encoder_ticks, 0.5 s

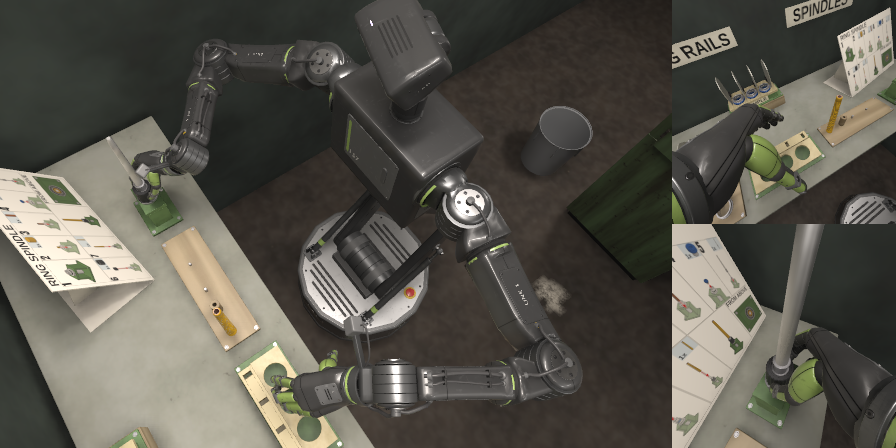R joints 56 56 -62 113 26 -104 138, 520 -347 935, 49 3 -87, 10 -99 2, 39, tips 14 18 124, 24 72 125, 6 72 125, -10 42 56, -22 42 51. L joints 86 77 -68 111 101 -63 32, 458 267 1090, -8 -43 -90, -98 18 0, 96, tips 15 12 123, 21 -106 124, 4 -106 125, -13 -107 122, -28 -104 102. Torso joints 414. Base. Camera 513 366 2005, -28 -30 -91, -80 60 5
2687,2680,1338,3339,2341,861,3613,39,14,18,124,24,72,125,6,72,125,-10,42,56,-22,42,51,3026,2924,1270,3308,3192,1331,2413,96,15,12,123,21,-106,124,4,-106,125,-13,-107,122,-28,-104,102,414,0,0,2048

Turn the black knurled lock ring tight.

2689,2646,1343,3317,2332,807,3645,52,15,12,124,24,80,126,6,80,126,-10,41,58,-22,42,52,3026,2926,1270,3310,3192,1331,2413,96,15,12,123,21,-106,124,4,-106,125,-13,-107,122,-28,-104,102,414,0,0,2048
